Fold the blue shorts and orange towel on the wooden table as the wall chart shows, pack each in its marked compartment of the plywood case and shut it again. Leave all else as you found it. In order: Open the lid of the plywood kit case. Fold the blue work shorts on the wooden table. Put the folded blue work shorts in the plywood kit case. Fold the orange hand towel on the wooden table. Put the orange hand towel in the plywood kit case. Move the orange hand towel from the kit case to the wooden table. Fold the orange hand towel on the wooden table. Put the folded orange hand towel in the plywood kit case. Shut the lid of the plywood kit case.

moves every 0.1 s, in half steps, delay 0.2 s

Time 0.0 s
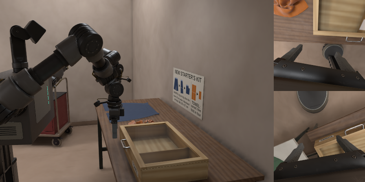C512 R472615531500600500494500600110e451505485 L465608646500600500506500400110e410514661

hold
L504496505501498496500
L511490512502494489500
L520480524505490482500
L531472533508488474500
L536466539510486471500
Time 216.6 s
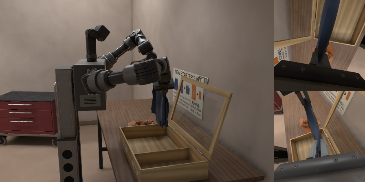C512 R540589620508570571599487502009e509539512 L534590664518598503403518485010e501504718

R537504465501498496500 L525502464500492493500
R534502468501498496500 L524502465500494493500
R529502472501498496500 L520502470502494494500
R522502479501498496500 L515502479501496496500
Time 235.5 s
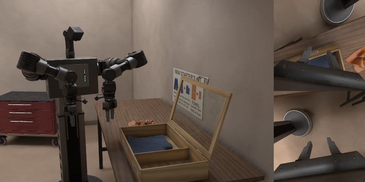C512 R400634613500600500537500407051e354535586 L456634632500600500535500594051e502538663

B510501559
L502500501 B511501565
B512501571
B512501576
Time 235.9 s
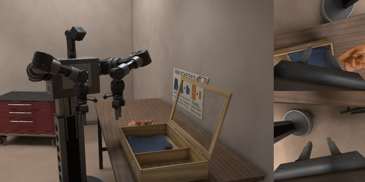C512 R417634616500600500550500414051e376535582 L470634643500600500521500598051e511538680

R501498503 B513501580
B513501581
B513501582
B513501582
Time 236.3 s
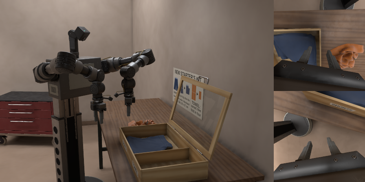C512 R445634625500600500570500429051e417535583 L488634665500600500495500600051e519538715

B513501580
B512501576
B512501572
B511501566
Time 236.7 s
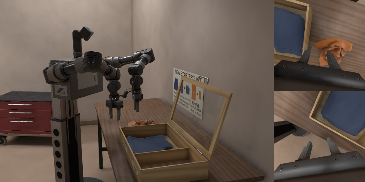C512 R468634640500600500585500448051e450535592 L500634690500600500472500596051e518538745

B510501558
B508501551
B507501543
B505501534
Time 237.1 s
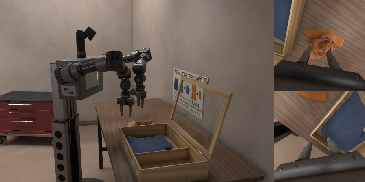C512 R483634656500600500594500465051e474535605 L506634711500600500454500589051e513538767

B504501524
R498500496 L499500497 B502501514
L499500494
hold
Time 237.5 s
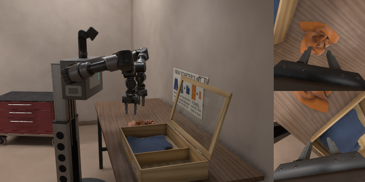C512 R488634664500600500596500473051e482535611 L506634720500600499447500584051e510538775

hold
hold
hold
R500500500500500500496 L517508500 B500500500
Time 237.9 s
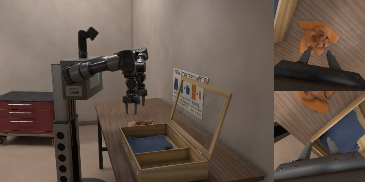C512 R489634664500600500597500474051e483535611 L506634721500600500446500584051e510538776

R502502501 L537516496500498500500
R509508511 L561528493
R522516525 L579536491500498500500
R535526541500502500500 L589540491500496500500
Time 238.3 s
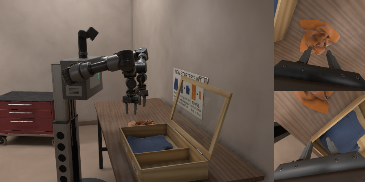C512 R489634664500600500597500474047e483535611 L510636721500600500445500584051e510540775

R546534553 L592542490
R550538559500502500500 L586542491
R548540560 L584544490499498497500e506530460
R543544554501502498500 L573552492499496497500
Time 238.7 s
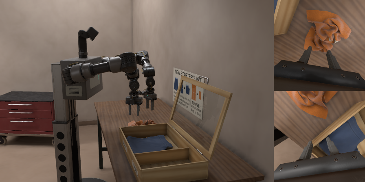C512 R495639672500600500596500473047e486540619 L526643719499600500444499583051e512546771

R539550549 L560562490
R533558540499502497500 L545576492
R527566531 L533582494
R517576521 L519574496
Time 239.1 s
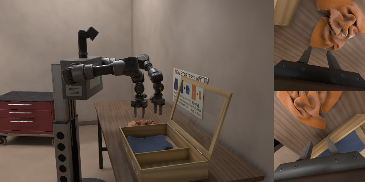C512 R504648683500600500596501472047e489548631 L541654717499600500442500582051e513554763

R511580515 L511556498
R506570509 L505530496
R505550506 L501512498
R503526502
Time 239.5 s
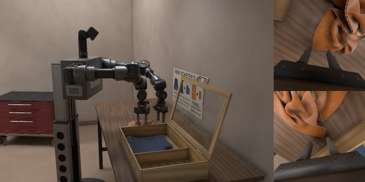C512 R508662688500600500596500472047e490560639 L546668717500600500442500582051e513565758

R502510501500500500500
hold
hold
hold
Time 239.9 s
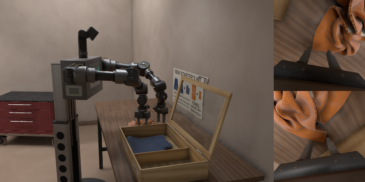C512 R509669688500600500596500472047e490565641 L546669717500600500442500582051e513567757

R497522501 L498524503
R494544501 L495546507
R494552501 L494554505
R500540500 L499538502
R500526500 L500524500
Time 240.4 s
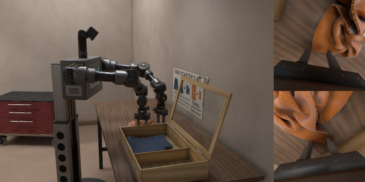C512 R508675689500600500596500472047e489570643 L546675717500600500442500582051e512572756

R498516499 L498516499
R500510500e498516496 L498510499
R500508500e497518493 L500508500
hold
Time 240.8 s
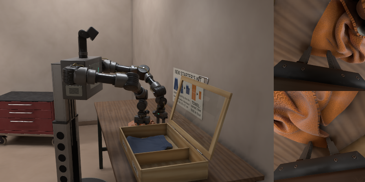C512 R508680689500600500596500472047e489573644 L546680717500600500442500582051e512575756

hold
L500506500502500501497
L500506500500500500490
L500506500500500500490
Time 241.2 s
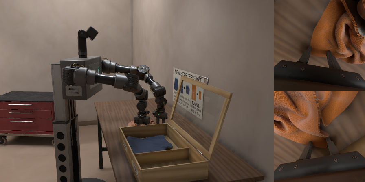C512 R508680689500600500596500472047e489575643 L546680717500600500442500582051e512575755

L500506500499500502504
L500506500499500502509
hold
hold
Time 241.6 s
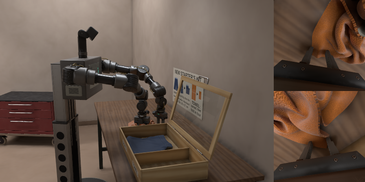C512 R508680689500600500596500472047e489575643 L545680717500600500442500582041e512575755

hold
R500506500500500500490 L500506500500500500490
R500504500500500500490 L500504500500500500490
R500504500500500500490 L500506500500498500492
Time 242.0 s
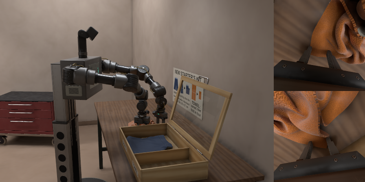C512 R508680689500600500596500472047e489575643 L545680717500600500442500582051e512575755

R500506500500500500490
L502506501500500500500
R501506498500500500492 L502506501500500500493
hold
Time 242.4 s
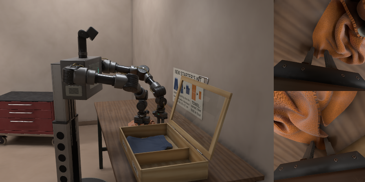C512 R508680689500600500596500472032e489575643 L545680717500600500442500581034e512575755

R501504498
hold
hold
R501504498500500500493 L500504500500500500492
hold
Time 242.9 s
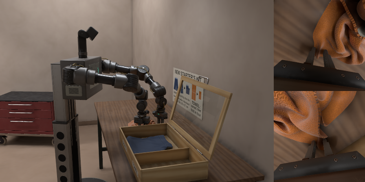C512 R508680689500600500596500472024e489575643 L545680717500600500442500581027e512575755

R501506498 L502506501
hold
R501506498499500502493 L500506500500500500492
hold
R500504500
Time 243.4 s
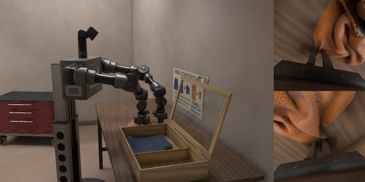C512 R508680689501600500596500472018e489575642 L545680717500600500442500581020e512575755

R500504500500500500500
R501504498500500500496 L503504499500500500493
R501506498 L503506499500500500493
L500506500500500500503
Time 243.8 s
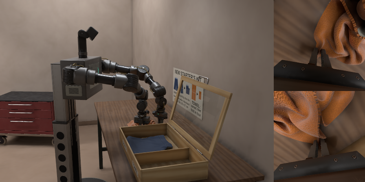C512 R508680689500600500596500472008e489575643 L545680717500600500442500581007e512575755

hold
hold
R500506500500500500496
L500506500500500500495
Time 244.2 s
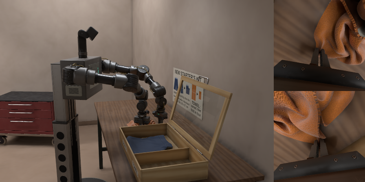C512 R508680689500600500596500472007e489575643 L545680717500600500442500581008e512575755

R500504500
hold
hold
hold
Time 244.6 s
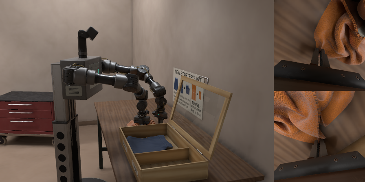C512 R508680689500600500596500472005e489575643 L545680717501600500442500581005e512575755

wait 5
R500488500 L499488502
R498470499 L498468503499498502500
R497446501 L497440508499496502500e510448521
R493426500 L493422510500494500500
R491418499 L490414515500492500500
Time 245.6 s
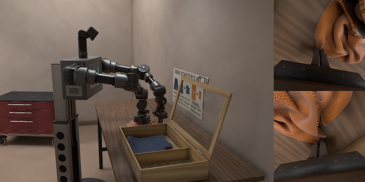C512 R508676688500600500596500472005e490571641 L545676718500600500441500581005e513570758

R491418496500498500500 L487418523502488501500
R490420493500494500500 L487420533501484503500
R490420490499492502500 L485424539501482503500
R487418491499492502500 L483424542500480500500
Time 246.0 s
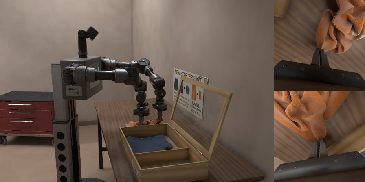C512 R507662688501600500596499472005e490562638 L544661720501600500437500578005e513560764

R485420490499490502500 L482426544500480500500
R484420489500490500500 L483426546500480500500
R485422487500490500500 L483426546501480503500e483446556
R485420487500490500500 L483426546502480501500
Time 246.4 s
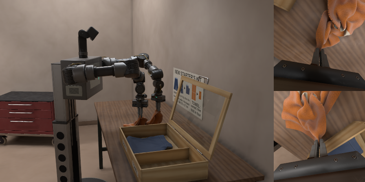C512 R504646686500600500597500478005e489549634 L541646728500600500427500569005e512550776

R485420487499492502500 L481426545502480501500
R486420485501492503500 L480426542500480500500e476450549
R486424481499490502500 L480426542499480502500e470438543
R487424476500488500500e474432475 L476424542500480500500e467438541
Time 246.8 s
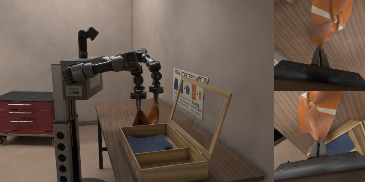C512 R501630684501600500599499484005e487537629 L537631738500600500419500558005e508540787

R488426472500486500500e465420476 L472424537502480501500e467444541
R489426466500484500500e462424471 L466424532500480500500e463440535
R490426462500482500500e463436465 L463424528499482502500e458438532
R491430460500482500500 L460426526502482501500e458440529
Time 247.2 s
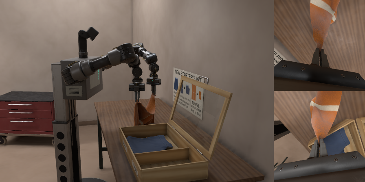C512 R499615680500600500600500492005e482524624 L532616746500600500412500547004e502528796

R492430458499482502500 L460426523502482501500e454438524
R494430457499482502500 L459426525502480501500e450442526
R492428455500482500500 L459426525499480502500e451450529
R491430457500484500500e452450467 L457426524500482500500e446446526
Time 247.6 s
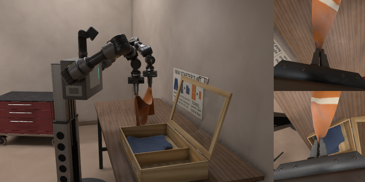C512 R497600672501600500600499504005e474512617 L525601751500600500406500535004e493516802

R491432460500484500500e445442477 L459426525500482500500e444446522
R494444467499486502500e451450486 L466438521502486501500e454460517
R495458475500488500500 L475456515501488503500e469478513
R499478487 L488478506
